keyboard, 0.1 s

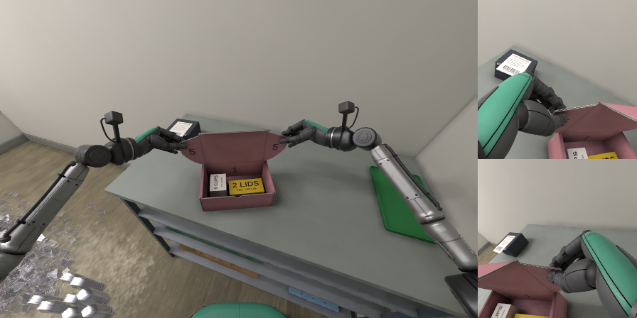R 145 353 451, -86 50 4, 5 1 100, 0, tips 15 39 125, 21 52 125, 4 54 125, -13 55 122, -28 52 109. L -177 352 423, 85 50 19, 22 -1 -98, 1, tips 15 -37 125, 21 -52 125, 4 -54 125, -13 -56 121, -28 -52 110. Base. Head 0 40. Camera 534, 0 70 71, 100 0 0

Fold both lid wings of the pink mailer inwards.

R> ring 0 -1 -1 little 0 -1 0 L> x1 thumb 1 -4 -1 index 0 3 -1 middle 0 1 -1 ring 0 1 0
